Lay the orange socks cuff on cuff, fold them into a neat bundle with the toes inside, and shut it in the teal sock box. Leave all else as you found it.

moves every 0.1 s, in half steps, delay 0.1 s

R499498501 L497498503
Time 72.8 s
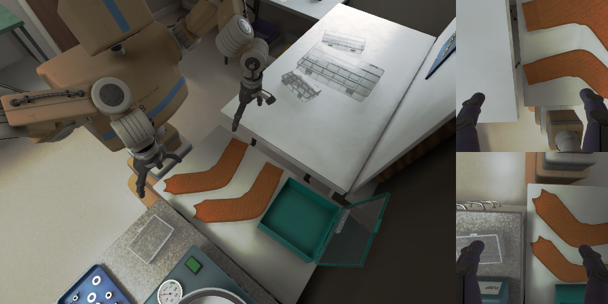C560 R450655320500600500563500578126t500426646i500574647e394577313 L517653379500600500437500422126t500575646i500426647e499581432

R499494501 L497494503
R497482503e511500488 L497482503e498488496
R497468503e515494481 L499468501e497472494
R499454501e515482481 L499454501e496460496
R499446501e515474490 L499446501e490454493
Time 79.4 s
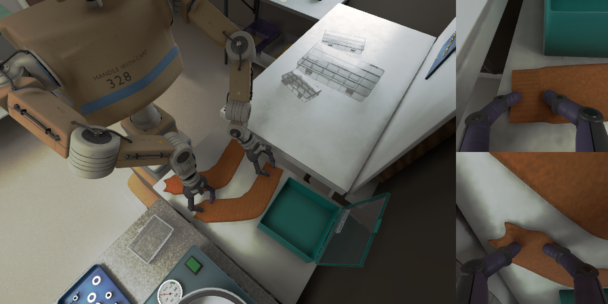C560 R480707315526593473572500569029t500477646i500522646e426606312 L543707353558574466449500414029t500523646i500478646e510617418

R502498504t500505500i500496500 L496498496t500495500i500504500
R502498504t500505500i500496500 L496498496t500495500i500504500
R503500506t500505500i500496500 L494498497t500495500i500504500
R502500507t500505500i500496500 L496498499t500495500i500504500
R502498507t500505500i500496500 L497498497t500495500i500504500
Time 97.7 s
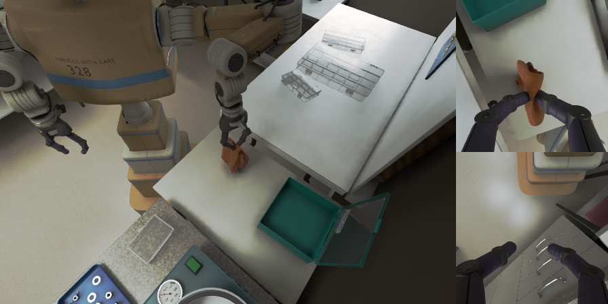C560 R368666349500600491600500502043t500470646i500529646e323572342 L507660351509599486415500447003t500510646i500490645e535581398

hold
L484518479501500501500
L472542457503500503500
L465556444504500501500
L465556444503500503500
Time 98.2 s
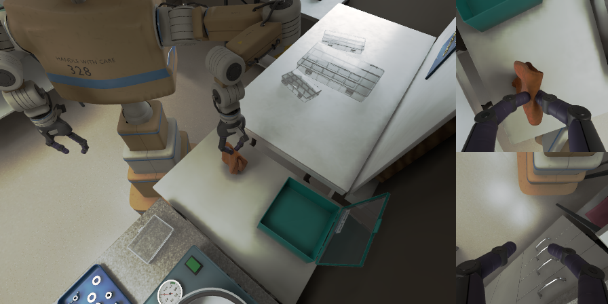C560 R368666349500600491600500502043t500470646i500529646e323572342 L504664347508599487415500447003t500510646i500490645e533580392

L463556446504500504500
L465554447504500504500
L466554446503500503500
L466554446502500504500
L465556444502500504500e453542442
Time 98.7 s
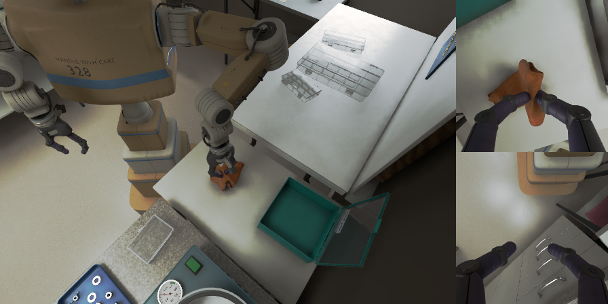C560 R368666349500600491600500502043t500470646i500529646e324572342 L496679332506599492416501446003t500510646i500490645e522584374

L465554444503500503500e449546443
L465552447503500503500
L465552447503500503500
L468550450503502503500
L472542457503502503500
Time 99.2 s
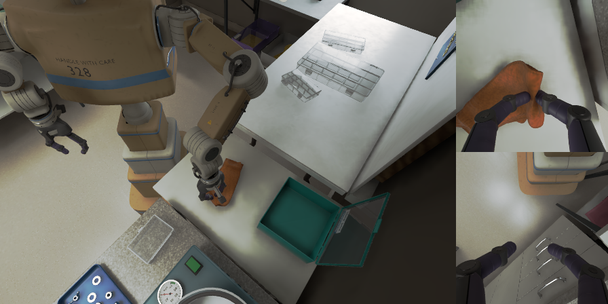C560 R368666349500600491600500502043t500470646i500529646e324572342 L487695318503600496416501446003t500510646i500490645e509595359

L475538460504500504500
L478532465
L485516481500500503500
hold
hold
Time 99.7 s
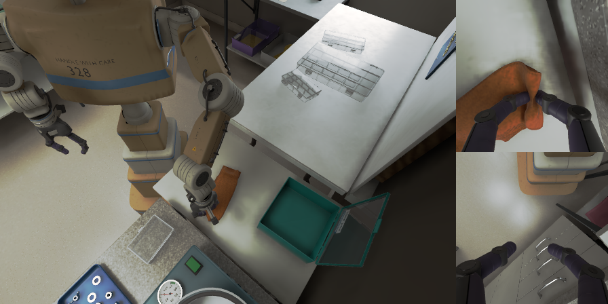C560 R368666349500600491600500502043t500470646i500529646e324572342 L481704308500600500415500447003t500510646i500490644e496604352

hold
hold
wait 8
L499494501t500504500i500492502
L499492501t500522500i500478502
L500490503t500535499i500464501
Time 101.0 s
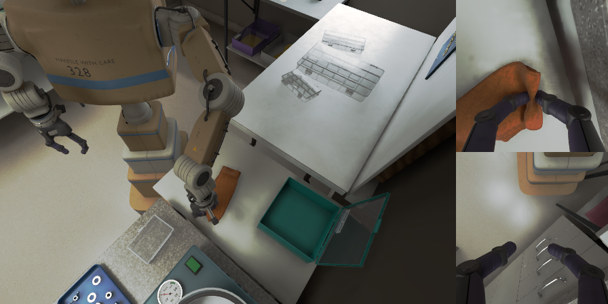C560 R368666349500600491600500502043t500470646i500529646e324572342 L481704308500600500415500447004t500510646i500490645e496603352

L500486506500498497500t500529499i500472500
L500470511496488493500t500511500i500487500
L502456518490478487500t500499500i500499500
L506456525485474483500
L509466531485474483500t500498500i500502500
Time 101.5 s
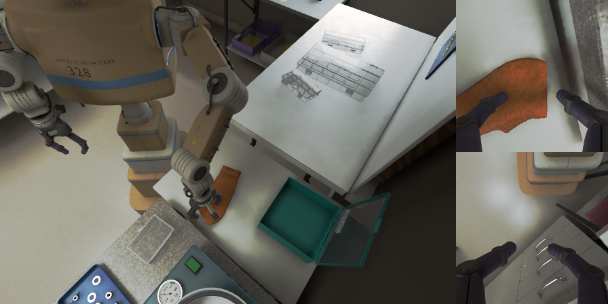C560 R368666349500600491600500502043t500470646i500529646e324572342 L482698310505600496420502440065t500541646i500460646e499599354

L511480538487474482500
L514492544487472482500i500501500
L517500546487472482500
L517502549487472485500
L515504548487474485500
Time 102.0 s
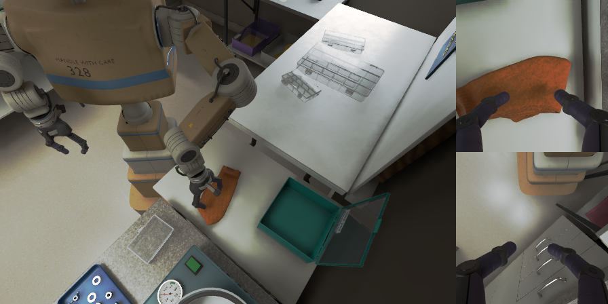C560 R368666349500600491600500502043t500470646i500529646e323572342 L486694319522597487437504422061t500539646i500461647e504597356

L515510545487474482500
L512524537487474482500e464514480
L509536531488474483500e450518474
L505536521490480487500
L503532514494488492500
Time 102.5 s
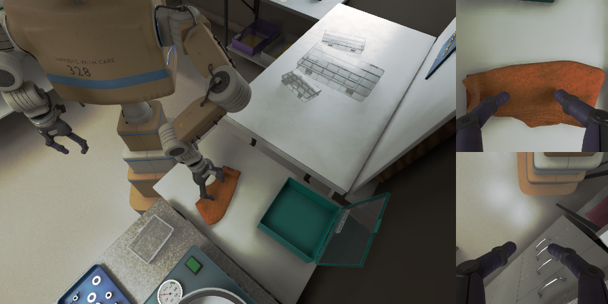C560 R368666349500600491600500502043t500470646i500529646e324572342 L490700329540590483458501409061t500539646i500462647e499600353

L500524508497494497500
L499518504
L500510503
hold
hold
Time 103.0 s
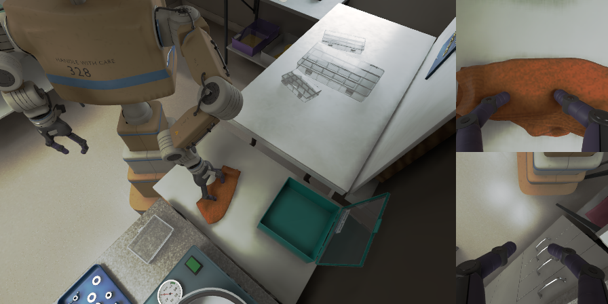C560 R368666349500600491600500502043t500470646i500529646e323572342 L491706330544588482463500407060t500538646i500462646e495606352

hold
Lt500500501
hold
hold
hold
hold
Li500501500
Lt500501500
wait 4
Lt500483500i500517500
Lt500482500i500528498
Lt500481499i500529496
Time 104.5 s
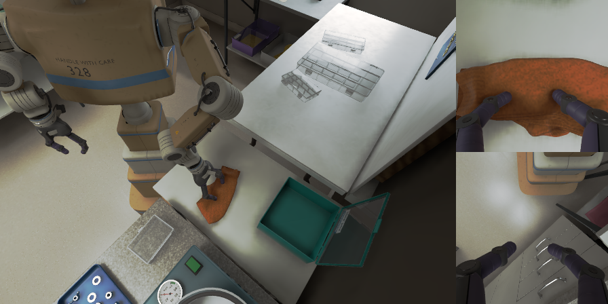C560 R368666349500600491600500502043t500470646i500529646e323572342 L491706330544588482463499407048t500532646i500468647e495606352

Lt500481498i500528494
Lt500481497
Lt500481496i500512496
Lt500482495
hold
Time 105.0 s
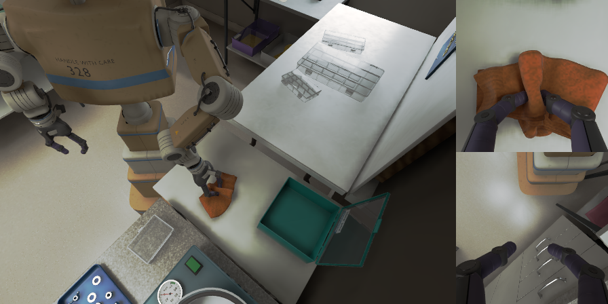C560 R368666349500600491600500502043t500470646i500529646e323572342 L491706330544588482463499407010t500515647i500488646e495605352

hold
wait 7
L504480504
L507458501
L514440497499502501500
Re499502499 L518430493496504502500e527440512
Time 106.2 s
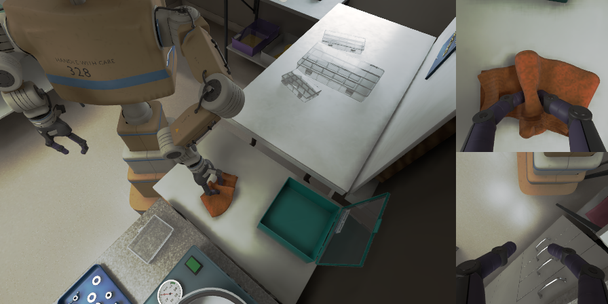C560 R368666349500600491600500502043t500470646i500529646e323572342 L492702330543588482463499407009t500512647i500486646e497603352

L522420491492504503500e533426521
L527416490489506506500e546428533
L532416489487506507500e556436545
L534414488487506507500
L532414487489506506500
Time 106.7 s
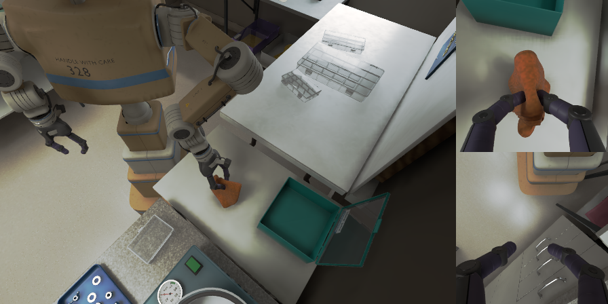C560 R368666349500600491600500502043t500470646i500529646e323572342 L498682327539588473459490409009t500512647i500486646e508586360

L528420488489506506500
L517446494492504503500
L504478498
hold
hold
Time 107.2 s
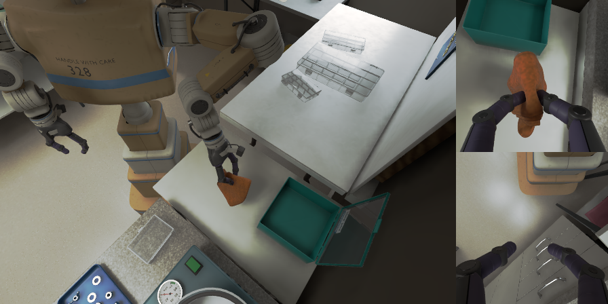C560 R369666349500600491600500502043t500470646i500529646e323572342 L504667324533587465456482412009t500512647i500486646e518578371

hold
hold
hold
hold
hold
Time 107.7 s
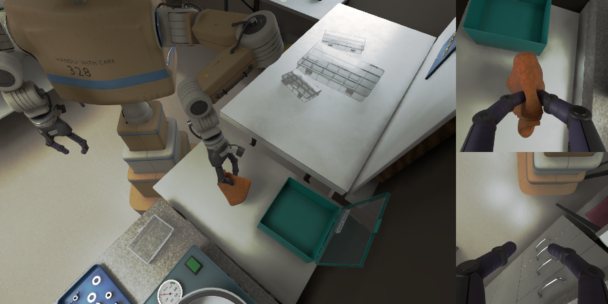C560 R368666349500600491600500502043t500470646i500529646e323572342 L504667324534587465456482412009t500512647i500486646e518578371

hold
hold
hold
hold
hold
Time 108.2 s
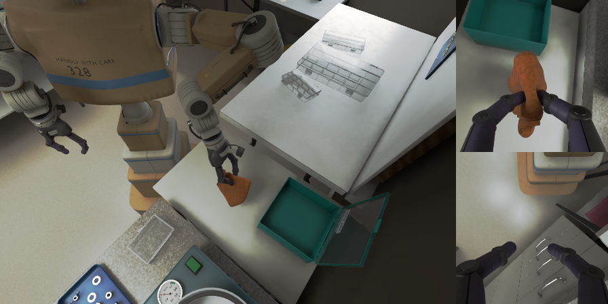C560 R368666349500600491600500502043t500470646i500529646e323572342 L504667324534587465456482412009t500512647i500486646e518578371

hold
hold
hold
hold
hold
